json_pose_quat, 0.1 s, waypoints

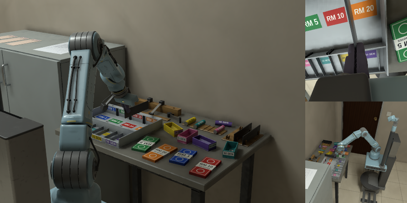R 604 296 118, 41 0 -91, 0 -100 0, 1. Base. Camera -617 -851 724, 73 60 -32, 63 -78 -1
{"arm": {"position": [0.604, 0.296, 0.118], "rotation": [0.002, -0.978, -0.001, -0.209], "gripper": 0.001}, "base": [0.000, 0.000, 0.000]}

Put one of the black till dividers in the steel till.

{"arm": {"position": [0.595, 0.312, 0.111], "rotation": [-0.002, -0.978, -0.002, -0.209], "gripper": 0.000}, "base": [0.000, -0.001, 0.000]}
